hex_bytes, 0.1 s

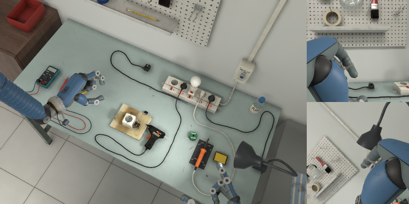R 234 1143 240, -63 5 77, 73 -29 61, 110, tips 26 -18 196, 27 167 197, 11 70 120, -18 64 107. L -211 1263 721, 72 63 30, -16 57 -81, 31, tips 28 -31 189, 31 -107 178, 11 -70 120, -19 -64 107. Camera 2181, 3 89 46, 100 -3 0

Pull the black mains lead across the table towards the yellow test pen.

80080080180080080048B8008008008008008008008008008008008008597A990D7977C6803DE17FE7B7800800800800800800800800800800
